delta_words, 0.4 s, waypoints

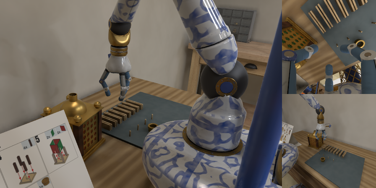R -63 367 861, 0 100 0, 99 0 -11, 54, tips 0 -35 147, 30 18 146, -31 18 146. Base. Camera 542, 2 39 92, 100 -6 0

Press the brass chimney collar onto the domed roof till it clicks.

R right 132 down 87 away 21 ccw 24 open 1t500500500i500500500m500500500
